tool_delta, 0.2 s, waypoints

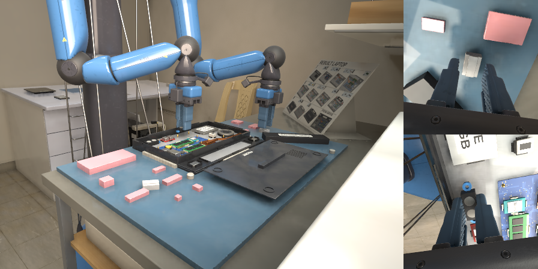R -44 224 811, 0 100 0, 76 0 -65, 17. L 236 234 921, 0 100 0, 66 0 75, 32. Base. Camera 277, 2 30 95, 100 -5 0

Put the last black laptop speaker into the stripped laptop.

R500500508500500500483 L500500513500500500500 B500500500
